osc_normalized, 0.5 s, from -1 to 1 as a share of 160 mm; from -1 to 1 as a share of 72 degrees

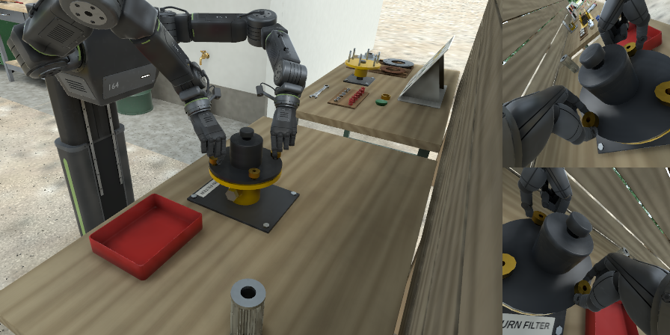R 452 -53 136, 0 0 -100, 93 -38 0, 11, tips 13 22 104, 13 56 105, 6 37 59, -8 34 53, -17 33 48. L 566 62 136, 0 2 -100, -35 94 2, 11, tips 12 -23 104, 13 -57 105, 6 -36 60, -8 -34 53, -18 -33 48. Base. Camera 906 -682 572, -42 75 -51, 86 51 4

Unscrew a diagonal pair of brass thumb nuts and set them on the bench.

[-0.002, -0.003, -0.002, 0.003, 0.008, 0.689, 1.00, 0.000, 0.000, 0.000, 0.000, -0.004, -0.007, 0.001, 0.001, -0.027, -0.004, -0.001, -0.016, -0.003, 0.000, -0.018, 0.001, -0.009, -0.004, 0.001, 0.002, 0.690, 1.00, 0.001, -0.010, 0.002, -0.001, 0.006, -0.001, 0.001, -0.001, -0.030, 0.000, -0.001, -0.014, 0.001, -0.004, -0.020, 0.000, 0.000, 0.000]
